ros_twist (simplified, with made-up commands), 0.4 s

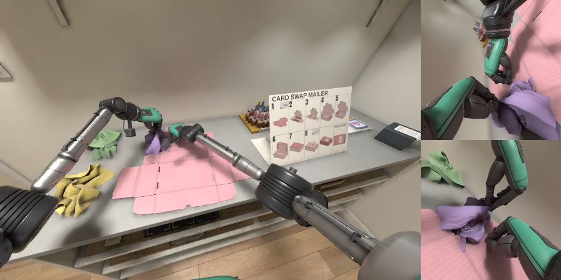R 693 109 17, 30 19 -93, 79 50 36, 0, tips 14 53 120, 21 57 127, 4 55 125, -12 51 122, -28 53 109. L 708 187 86, 40 13 -91, -41 91 -5, 0, tips 22 -45 123, 24 -57 128, 5 -40 121, -13 -47 122, -27 -49 109. Base. Head -6 33. Camera 149 -9 489, 75 -9 -66, -10 -99 1

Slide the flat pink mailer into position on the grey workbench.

right_twist: {linear: {x: 0.000, y: 0.000, z: 0.000}, angular: {x: 0.00, y: 0.00, z: 0.00}}
right_gripper: {position: 0.000}
right_thumb: {thumb_x: -0.002, thumb_y: -0.004, thumb_z: 0.003}
right_index: {index_x: 0.000, index_y: 0.000, index_z: 0.000}
right_middle: {middle_x: 0.000, middle_y: 0.000, middle_z: 0.000}
right_ring: {ring_x: 0.000, ring_y: 0.000, ring_z: 0.000}
right_little: {little_x: 0.000, little_y: 0.000, little_z: 0.000}
left_twist: {linear: {x: 0.023, y: 0.007, z: -0.023}, angular: {x: 0.03, y: -0.08, z: -0.01}}
left_gripper: {position: 0.000}
left_thumb: {thumb_x: 0.000, thumb_y: 0.000, thumb_z: 0.000}
left_index: {index_x: 0.000, index_y: 0.000, index_z: 0.000}
left_middle: {middle_x: 0.000, middle_y: 0.000, middle_z: 0.000}
left_ring: {ring_x: 0.000, ring_y: 0.000, ring_z: 0.000}
left_little: {little_x: 0.000, little_y: 0.000, little_z: 0.000}
cmd_vel: {linear: {x: 0.000, y: 0.000}, angular: {z: 0.000}}
head: {pan: 0.00, tilt: 0.00}
